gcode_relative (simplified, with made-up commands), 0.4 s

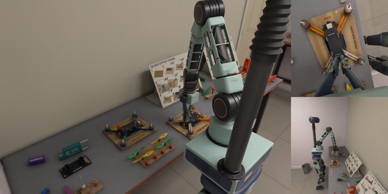R 347 -150 65, 0 0 -100, -100 4 0, 8. Base. Camera -277 664 833, 66 -54 -53, -64 -77 -1

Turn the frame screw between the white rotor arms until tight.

G91 G1 X-1.6 Y0.4 Z-0.1 A0.1 B0.1 C10.7 S13.2
